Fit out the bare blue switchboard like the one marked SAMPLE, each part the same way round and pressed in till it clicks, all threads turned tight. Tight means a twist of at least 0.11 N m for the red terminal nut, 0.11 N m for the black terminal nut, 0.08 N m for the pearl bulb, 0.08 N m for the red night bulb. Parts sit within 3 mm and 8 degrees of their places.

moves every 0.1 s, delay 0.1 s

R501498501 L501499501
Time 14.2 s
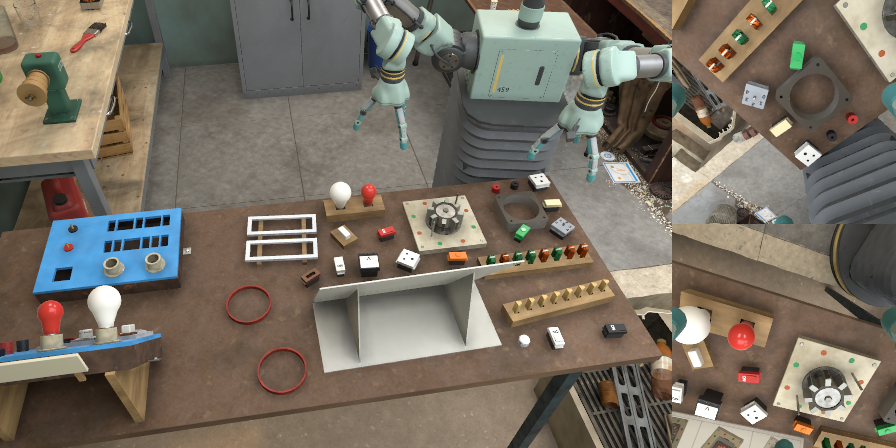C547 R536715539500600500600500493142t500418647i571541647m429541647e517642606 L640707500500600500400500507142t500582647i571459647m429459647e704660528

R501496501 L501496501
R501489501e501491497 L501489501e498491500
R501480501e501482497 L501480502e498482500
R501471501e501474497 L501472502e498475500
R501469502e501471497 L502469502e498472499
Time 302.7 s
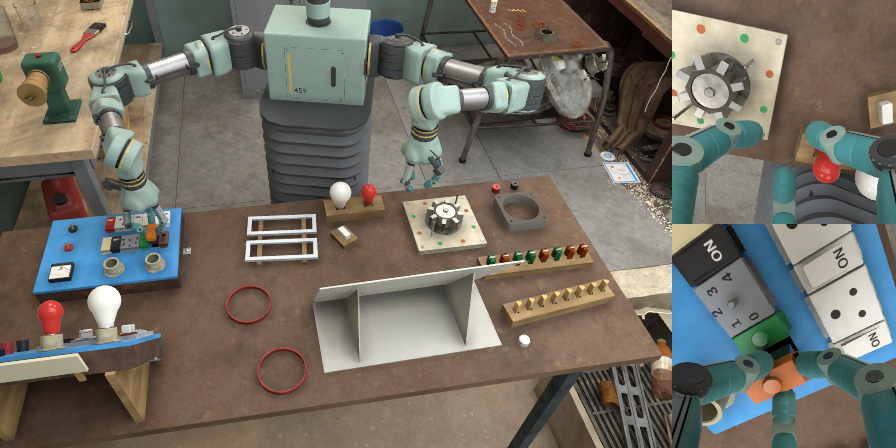C547 R383753483501600499578500563022t500482646i515509646m482511646e357692550 L552725497501600502436502424036t500526647i523487647m477487647e613678527

R500508501
R501507501
R501505501
R501503501
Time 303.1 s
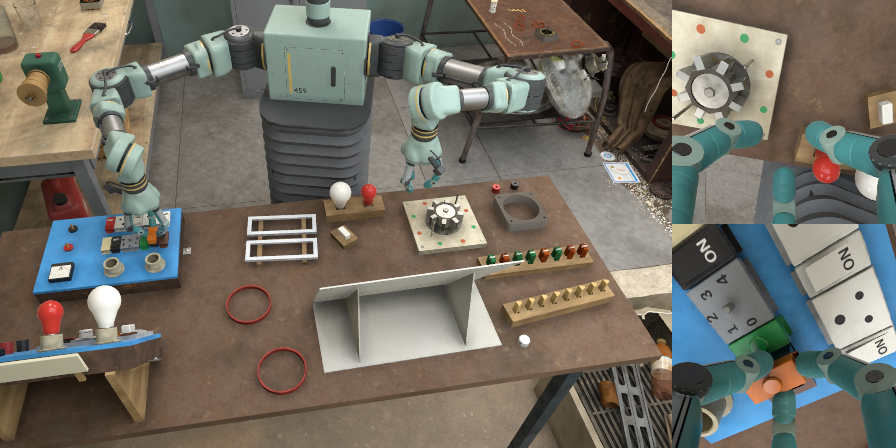C547 R383756483501600499578500563022t500482646i515509646m482511646e357694550 L552725497501600502436502424036t500526647i523487647m477487647e613678527

Rt499511495i492495496m514489492
hold
hold
Rt499508496i494496497m510492494
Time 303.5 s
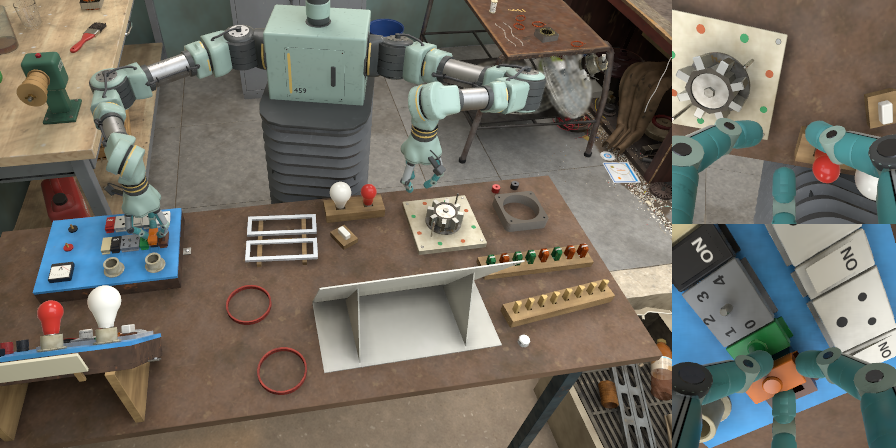C547 R383757483501600499578500563022t500482646i516509646m482510646e357694550 L552725497501600502436502424036t500526647i523487647m477487647e613678527

Rt500503499i498499499m504497498
Rt500499500i501500500m499500500
R500499501t500498500i502501500m498501500
Rt500497500i503502500m497502500
Rt500497500i503502500m497502500
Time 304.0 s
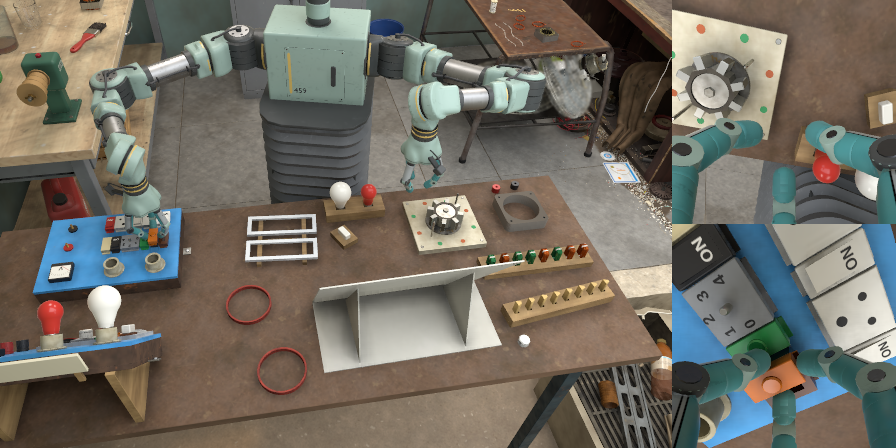C547 R383757483501600499578500563027t500479647i517510646m480512646e357694550 L552725497501600502436502424036t500526647i523487647m477487647e613678527

Rt500497500
Rt500497500m500499500
R500498501m501499500
R500495501
R500491501
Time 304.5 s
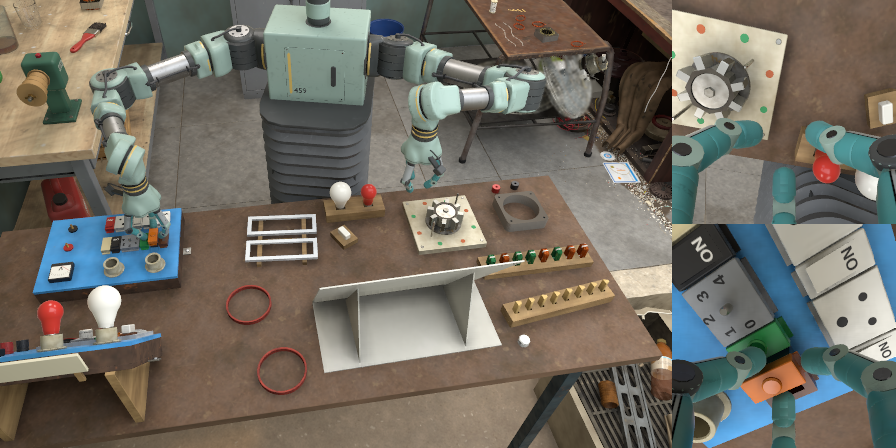C547 R383756483501600499578500563032t500476647i520511646m479512646e357694550 L552725497501600502436502423036t500526647i523487647m477487647e613678527

R501486500t500499500
R502484498501500500500i501501500
R502487495
R503491493i502501501
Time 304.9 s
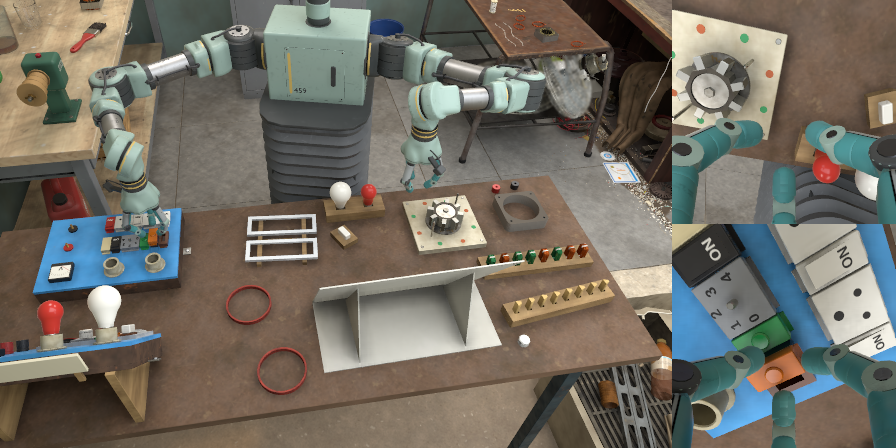C547 R383753482501600499578500563032t500475647i520512646m479512646e358692549 L552725497501600502436502424036t500526647i523487647m477487647e613678527

R502495494
hold
hold
hold
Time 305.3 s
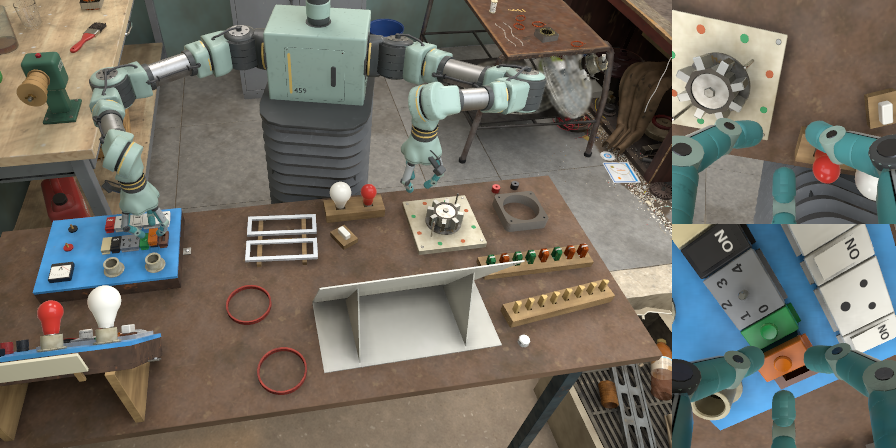C547 R383752481501600500578499563034t500475647i522513647m479512646e359691548 L552725497501600502436502424036t500526647i523487647m477487647e613678527

hold
R501498501500492499500t500505500i495497500m504498500
R502498501500483496500
R503498501500472494500t500505500i495497500m504498500
R504499502500466492500t500501500i498499499m501500500
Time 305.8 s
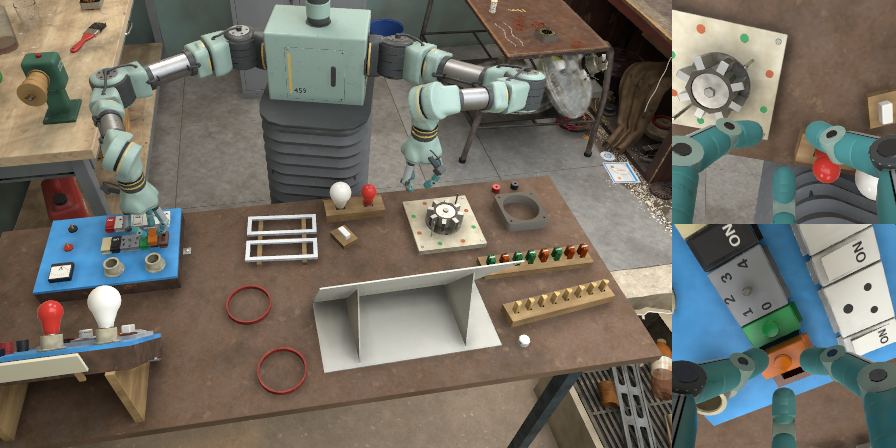C547 R384752481504600500568497573025t500480647i517510647m482510646e359691548 L552725497501600502436502424036t500526647i523487647m477487647e613678527

R504499502499465491500t500504498i494497497m505497498
R503499502498469492500t500502500i498499500m502499500
R502501501498479494500t500503499i496498499m504498499
R501504501t500506498i493496497m507496497
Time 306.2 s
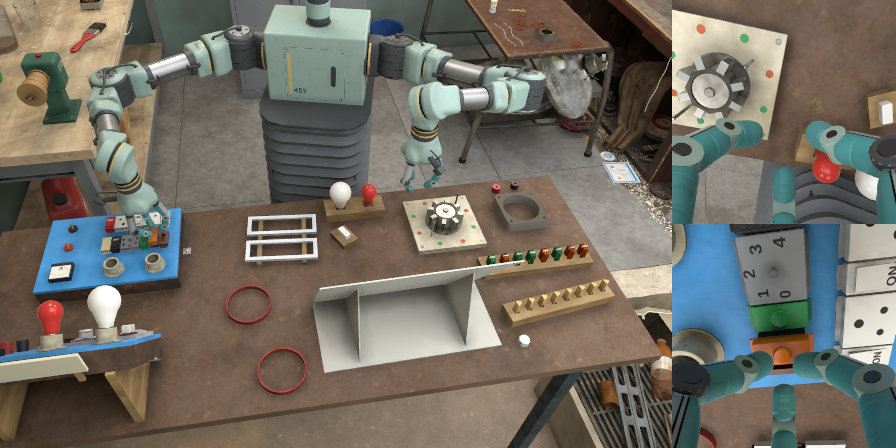C547 R385752481512599502540494591018t500483646i514508646m485509646e359691548 L552725497501600502436502424036t500526647i523487647m477487647e613678527

R500505501t500499501i501500501m499500501
R500505501t500502500i497498499m503498499
R501505501t500497502i505503502m496502502
R501505501
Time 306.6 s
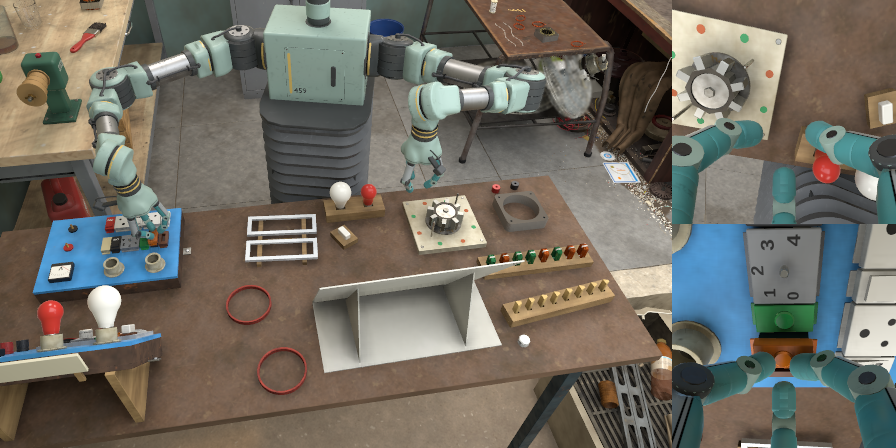C547 R385754481513599502536494593013t500485646i511507645m488507645e359692548 L552725497501600502436502424036t500526647i523487647m477487647e613678527

R501504501
R500505501t500498501i503502502
R500506502i504502502
R500507502t500497501
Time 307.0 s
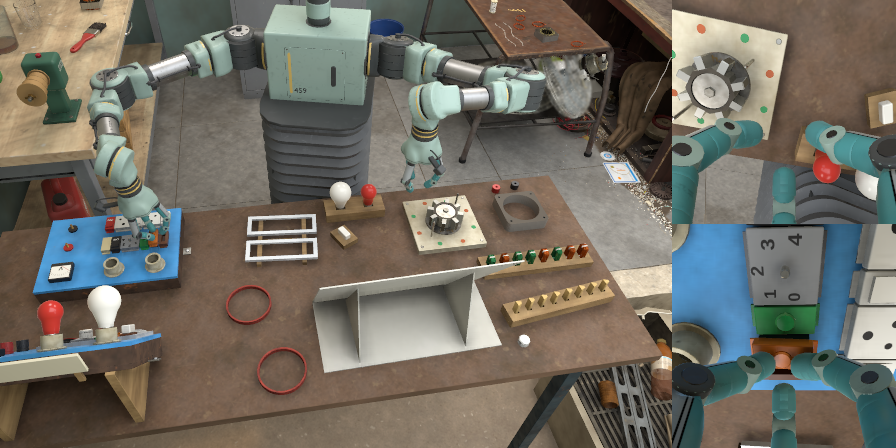C547 R385755481513599501536494593016t500484646i513507645m485509646e359693548 L552725497501600502436502423036t500526647i523487647m477487647e613678527

Ri504503502
Ri504503502
hold
Rt500497501i505503503
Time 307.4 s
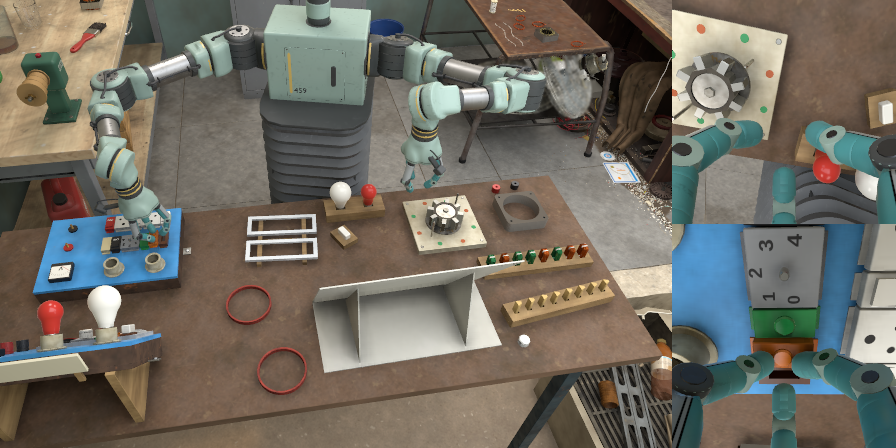C547 R385756481513599501536494593017t500483646i514507645m485509646e359693548 L552725497501600502436502424036t500526647i523487647m477487647e613678527

Ri505504503
hold
Ri505504503
R500503501
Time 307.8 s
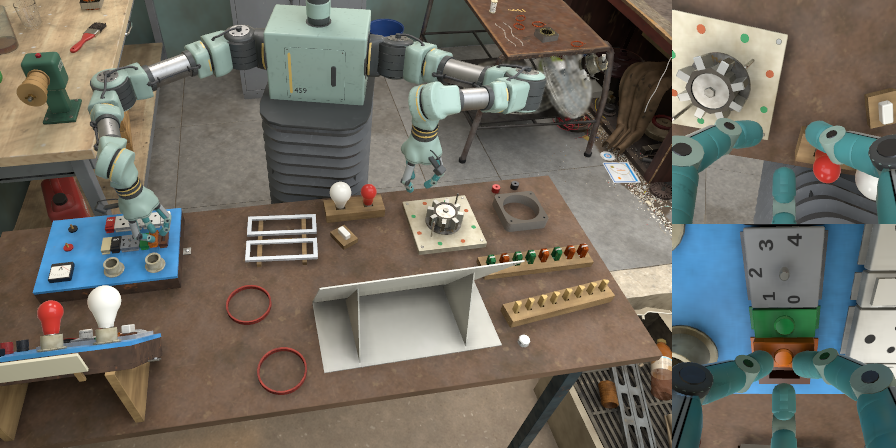C547 R385756481513599501536494593018t500483646i514508646m485509646e359693548 L552725497501600502436502424036t500526647i523487647m477487647e613678527

R500505502501500500500i506504503
R500508502
R500510502
R500513502i506504503
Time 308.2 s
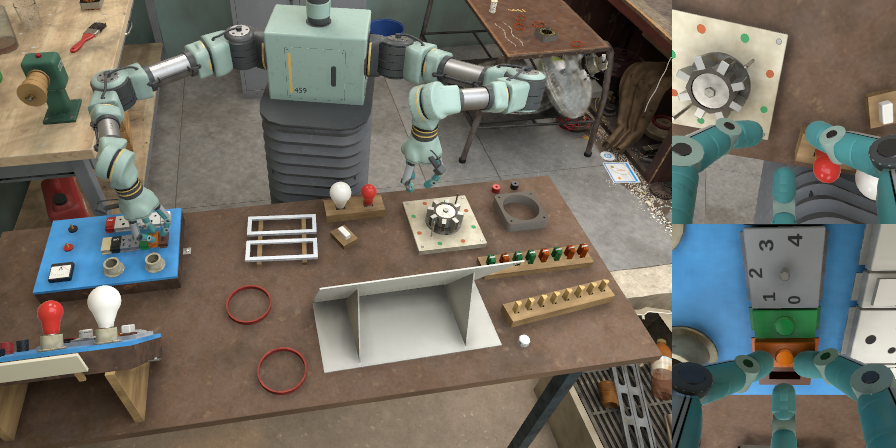C547 R385756481513599502536494593018t500483646i514509646m485509646e359693548 L552725497501600502436502424036t500526647i523487647m477487647e613678527

R500514502501499499500
R500515502
R500513502
Ri507503503
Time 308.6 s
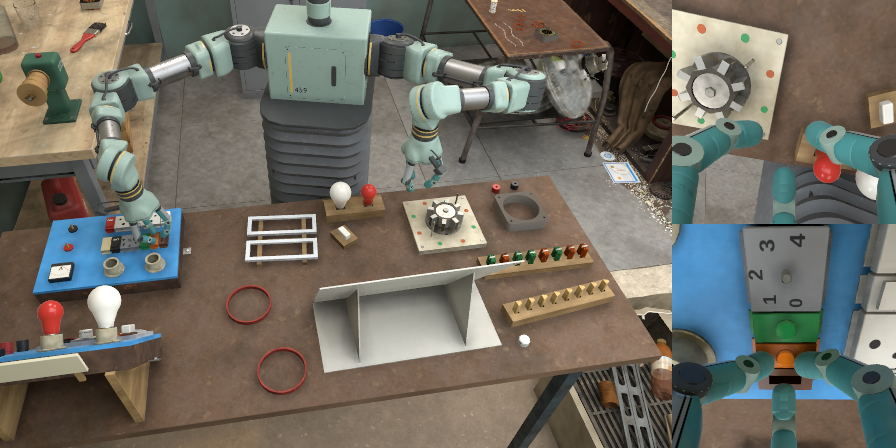C547 R385757481513599501536494593018t500483646i514509646m485509646e359694548 L552725497501600502436502424036t500526647i523487647m477487647e613678527

hold
Rt500496502
R500513503i507502504
Rt500500501i500498500m504498498
Rt500505498i493494497m509495496
R500512503t500506498i491493496m510494495
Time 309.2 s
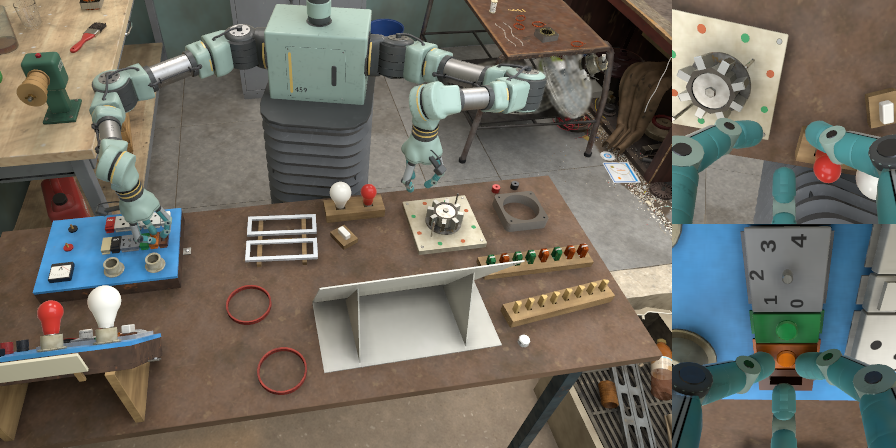C547 R385757480513599501535494593017t500484645i514510646m486508646e359694547 L552725497501600502436502424036t500526647i523487647m477487647e613678527

R500504503502498500500t500495501i502499500m498501500
R503495503501496500500t500472504i522511504m475515505
R516485503500493501500t500462504i536519503m461523504
R531477503499491502500t500460503i538521502m465520502
